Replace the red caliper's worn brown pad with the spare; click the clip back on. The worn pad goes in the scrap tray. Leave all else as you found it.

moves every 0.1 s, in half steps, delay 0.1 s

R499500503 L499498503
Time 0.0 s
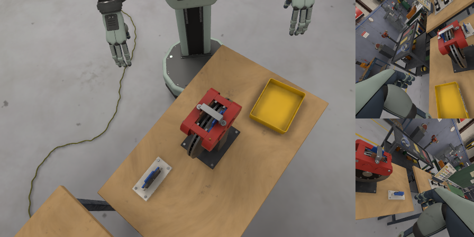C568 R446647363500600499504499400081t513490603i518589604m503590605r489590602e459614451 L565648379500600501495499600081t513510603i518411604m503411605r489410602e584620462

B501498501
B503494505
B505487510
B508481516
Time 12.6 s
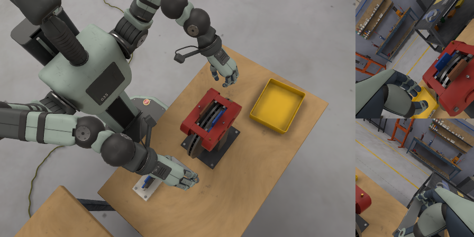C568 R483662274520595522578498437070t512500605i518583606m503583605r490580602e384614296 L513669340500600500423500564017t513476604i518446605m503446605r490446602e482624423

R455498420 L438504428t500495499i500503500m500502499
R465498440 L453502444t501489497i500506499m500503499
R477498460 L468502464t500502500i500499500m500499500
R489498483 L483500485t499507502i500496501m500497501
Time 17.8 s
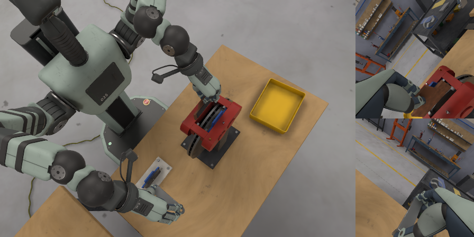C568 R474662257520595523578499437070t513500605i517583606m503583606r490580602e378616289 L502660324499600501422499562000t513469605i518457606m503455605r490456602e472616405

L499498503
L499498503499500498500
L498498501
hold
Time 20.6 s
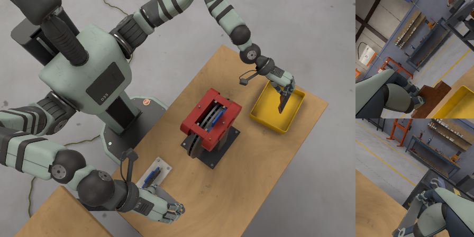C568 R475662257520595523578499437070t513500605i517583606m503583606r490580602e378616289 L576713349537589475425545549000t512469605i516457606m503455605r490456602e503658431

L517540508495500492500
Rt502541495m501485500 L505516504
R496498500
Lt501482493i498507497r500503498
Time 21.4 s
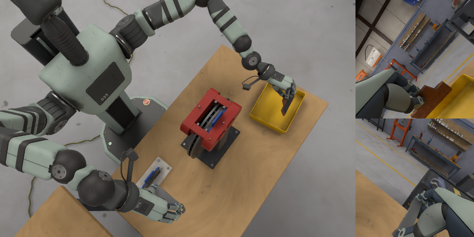C568 R475662257520595523578499437070t512500605i518582606m504583606r490580602e378616289 L581723351542586472427550546001t512469605i517457606m504455605r489456602e505664429

L497516492
L498526489
L499534494
L498540497
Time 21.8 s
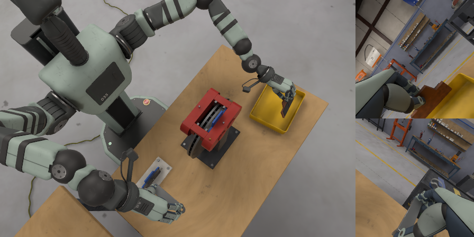C568 R475662257520595523578499437070t512500605i518582606m504583606r490580602e378616289 L581727349542586472427550547000t512469605i517457606m504456605r489456602e506665427

L497542499
L493538504t501491497i500504499m500501499r500501500
L485532510t500499500i500499500m500501500r500500501
L477526512t500501500m500499500r500499500
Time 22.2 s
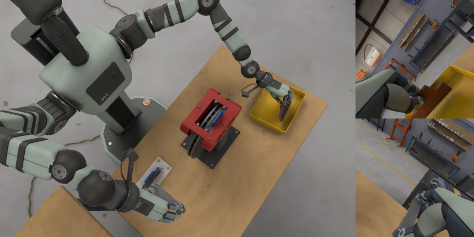C568 R475662257520595523578499437070t512500605i518582606m504583606r490580602e378616289 L581736349542586472427550546001t512470605i517457606m504456605r489456602e508669424

L476524515
L478524514t500500499i500498501m500498500r500498499
L481524512t500499499m500498500r500498500
L485518510t500502499i500492501m500495500r500494500
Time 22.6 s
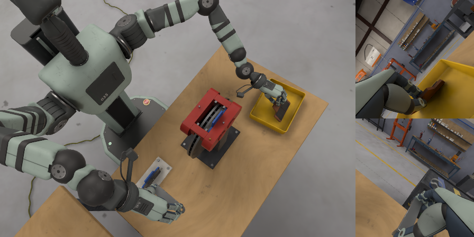C568 R474662257520595523578499437070t512500605i518582606m504583606r490580602e378616289 L577742351542586471427551546005t512474605i517457606m504455605r489455602e507671426

Lt501505499i500490498m500491500r500491500
Lt501505499i500483497m500491501r500491500
Lt501505499i500487498
Li500495500
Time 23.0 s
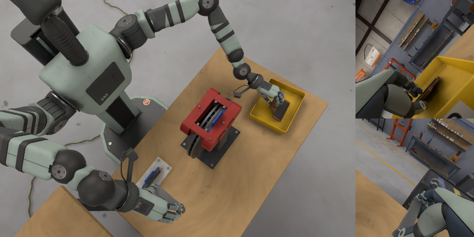C568 R475662257520595523578499437070t512500605i518582606m504583606r490580602e378616289 L576744353542586472427551546019t512479604i517448605m504447605r489447602e507672427

Li500502501
Lt500499500m499500500
L497494499t500498500i501502500
Lt500497500
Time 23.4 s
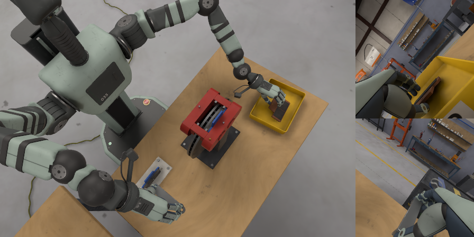C568 R475662257520595523578499437070t512500605i518582606m504583606r490580602e378616289 L576744352542586472427551547026t513483604i517443605m504444605r489444602e507672427

L497496499t500496500i500501500
Lt500496500
Lt500496500
hold
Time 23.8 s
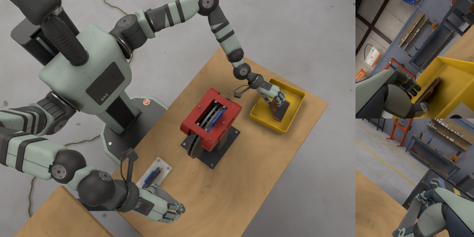C568 R475662257520595523578499437070t512500605i518582606m504583606r490580602e378616289 L576744352542586472427551547024t513481604i518444605m503444605r489444602e507672427

Rt503541495i499469500m499485500 Lt500497500
L496496500
L485492507
L476486515e493498526
L473472517503500505500e487490536
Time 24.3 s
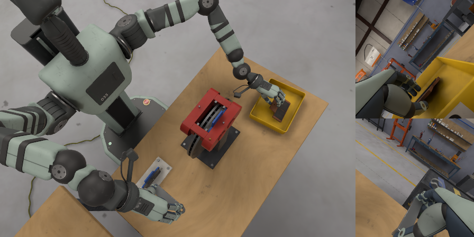C568 R475662257520595523578499437070t513500605i517582606m503583606r490580602e378616289 L575744353542586472427551547021t513478604i517444605m503444605r489444602e507672428

L472458515506500510500t499500500
L470434512512500519500t499500500
L464412511515500524500t500499500i500501500m500502500r500501500
L454400505512502523500t500498500m500501500r500502500
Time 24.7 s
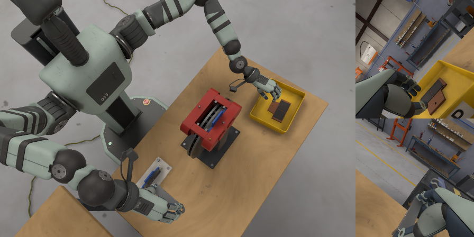C568 R475662257520595523578499437070t513500605i517582606m503582606r490580602e378616289 L569735356536590475424543549020t512477604i517445605m503444605r489444602e503667436

L444400497508504521500t501493498i500504499m500503499
L437402490506504517500t501500500i501500500m500501500
L434404485504504514500t500496499i500502499m500502499
L433404483501504513500t501492498i500505499m500503499
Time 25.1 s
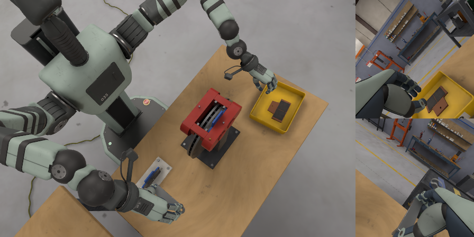C568 R474662257520595523578499437070t513500605i517582606m503582606r490580602e378616289 L558715356522596481420529552014t513473603i518447605m503447605r489446602e498656440

L431404484501504513500t500502500i500499500m501500500e482456497
L431406484500506512500t500498500i500501500m500501500
L432406481500506512500t499505502i500497501m500498501
L429410476500506512500
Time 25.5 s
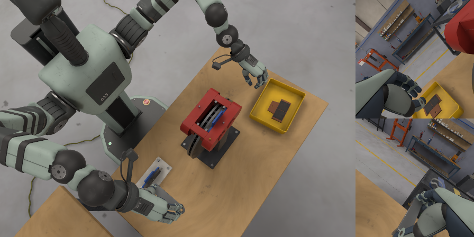C568 R475662257520595523578499437070t513500605i517582606m503582606r490580602e378616289 L544696353513597480419522555011t513472603i518448604m504448605r489446602e494648441

L424416472501504513500
L418428464501504513500e484458467
L414436457502504511500t500501500e487460461
L412452449502504511500
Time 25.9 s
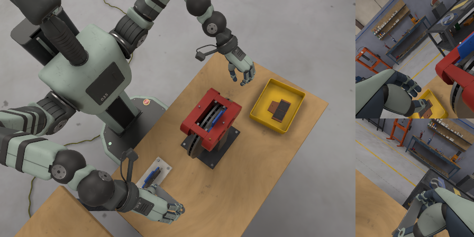C568 R474662257520595523578499437070t513500605i517582606m503582606r490580602e378616289 L528678347504598480419515557015t513474605i518447605m503447605r489446602e489637437

L409462441499504510500
L408476435499504510500
Rt501541495 L408486432501504509500
L410494431501504509500
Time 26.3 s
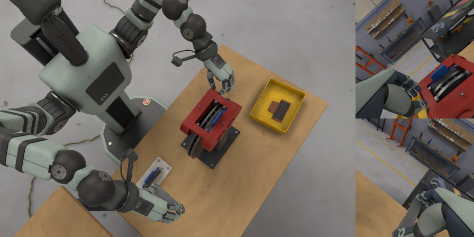C568 R474662257520595523578499437070t513500605i517582606m503582606r490580602e378616289 L510671335497598480420509559016t512475605i518447605m503447605r489446602e485628427

L411498429500504507500
L413504429500504507500
L412508430500502507500e480482423
L412518430500502507500
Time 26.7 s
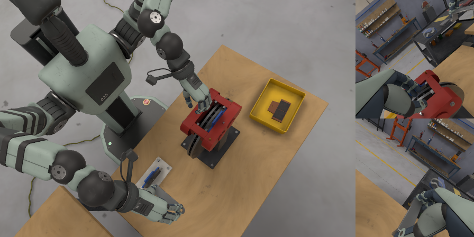C568 R474662257520595523578499437070t512500605i517582606m503583606r490580602e378616289 L492671320491598481421504562016t512475605i518447605m503447605r489446602e479620412

L415532433499502506500
L420544437499502506500
L425556441
L430570445499502503500
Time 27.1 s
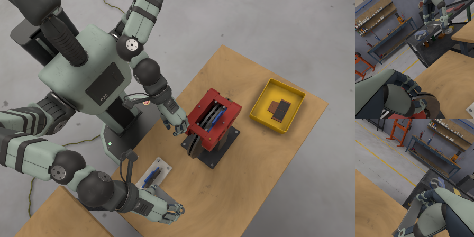C568 R474662257520595523578499437070t512500605i517582606m503583606r490580602e378616289 L474677305486597481422501563016t512475605i518447605m503447605r489446602e475618396

L438578449
L444586455
L448590459
L452592461
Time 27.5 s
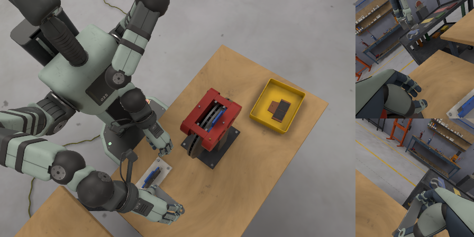C568 R474662257520595523578499437070t512500605i517582606m503583606r490580602e378616289 L461693294485597481423500563016t512475605i518447605m503447605r489446602e470621378

L453590463
L455586462
L457580465e474554429
L468564475
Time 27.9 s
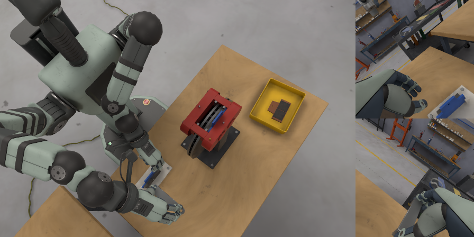C568 R474662257520595523578499437070t512500605i517582606m503583606r490580602e378616289 L451712285484597481423500563016t512475605i518447605m503447605r489446602e463629361

L479542485
L490518495
L496504500
hold
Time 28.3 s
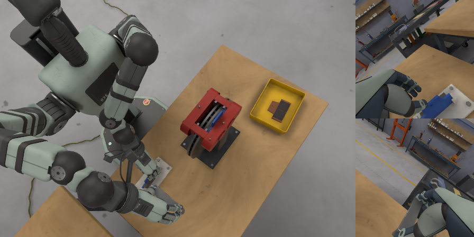C568 R474662256520595523578499437070t512500605i517582606m503583606r490580602e378616289 L445723281484597481423500563016t512475605i518447605m503447605r489446602e460636353

hold
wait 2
L500500504
L501500506
hold
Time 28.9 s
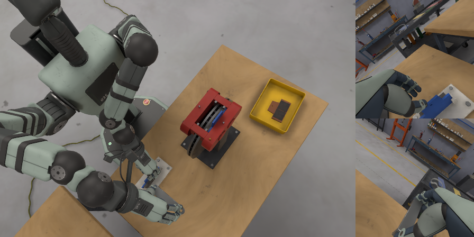C568 R474662257520595523578499437070t512500605i517582606m503583606r490580602e378616289 L445723281484597481423500563016t512475605i518447605m503447605r489446602e460636353

hold
hold
L500516500
L500534500
L500546500e510538478
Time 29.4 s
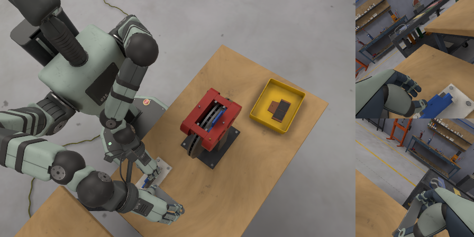C568 R474662257520595523578499437070t512500605i517582606m503583606r490580602e378616289 L446724281484597481423500563016t512475605i518447605m503447605r489446602e460637352

L500548500e518546477
L498544501e515542479
L499532503e505528485
Ri500468500m501485500 L499516503e500514493
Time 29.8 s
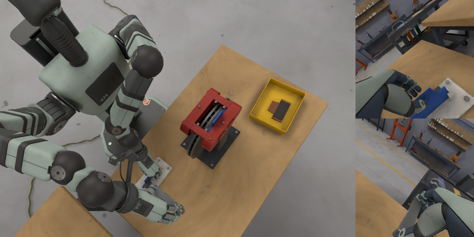C568 R474662256520595523578499437070t512500605i517582606m503583606r490580602e378616289 L445734280484597481423500564016t512475605i518447605m503447605r489446602e463645348

Le501506497
hold
Lt500498500i500501500m500502500r500501500
Lt500495500i500504500m500505500r500504500
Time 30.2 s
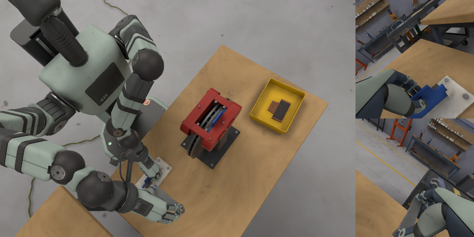C568 R474662257520595523578499437070t512500605i518582606m504583606r490580602e378616289 L445736280484597481423500564016t512475605i518447605m503447605r489446602e463646347

Lt500495500m500505500r500504500
Lt500495500i500504500m500505500r500504500
Lt500495500i500504500m500505500r500504500
Lt500500499i500504500m500505500r500504500
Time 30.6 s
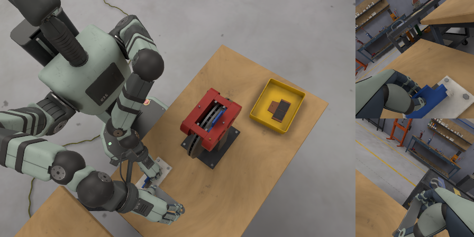C568 R474662257520595523578499437070t512500605i518582606m504583606r490580602e378616289 L445736280484597481423500564007t513471605i518450605m503452605r489450602e463646347

Rt504541495 Lt500502500i500505500m500505500r500505500
Li500505500m500500499r500505500
Lt500497499i500502500m500501499r500506500
Lt501489497i500502498m500502499r500505500
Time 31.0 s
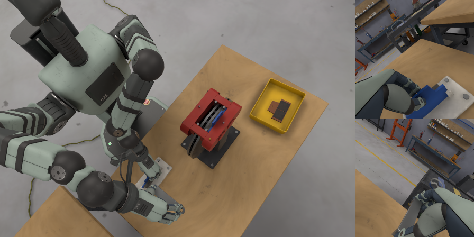C568 R474662257520595523578499437070t512500605i518582606m504583606r490580602e378616289 L445736280484597481423500564004t513472605i518455606m503456606r489455602e463646347

Lt502484495i499505497m501505498r501502499
Lt502483494i499506497r501504498
Lm501505497r501505498
Lr501504498
Lr501505498
